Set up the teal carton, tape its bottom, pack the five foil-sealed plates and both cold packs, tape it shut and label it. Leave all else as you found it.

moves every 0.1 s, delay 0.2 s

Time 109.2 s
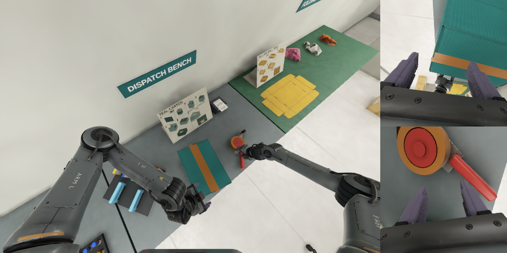C565 R587725305485596522556526421058e625606243 L514680242550585519458504591086e422598282 E500564

R487497495487528511500 L487502497505510494497e460508483
R488497495487528510500 L487503498506510493500e460511479
R487497494487527510500 L487504499507509493500e462514475
R487497494486527509500 L487503500508508493500e463514472
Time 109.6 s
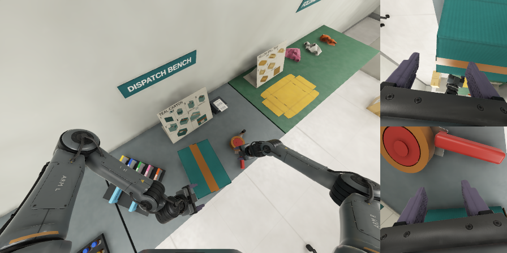C565 R582724303477596513519518403061e623609243 L509681241559579516471502596083e405600275 E500564

R488497495485527508500 L487504502509507493496e465513470
R488497496484527508500 L487505503509506493500e468512469
R488496496484527508500 L488505503509506493500e470509469
R488496495483526507500 L488506504509505492500e474507471
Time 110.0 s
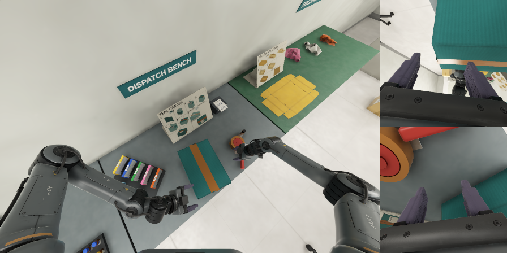C565 R576723301467594504476496403061e620612244 L503683241568571518482492598079e389606262 E500564

R488497495482526506500 L488507505509505492497e478506472
R487497496482526505500 L488508506509504493500e481506473
R488496496482525505503 L489509507509503493500e485507475
R489496495481525505500 L490510507509502492500e489508477
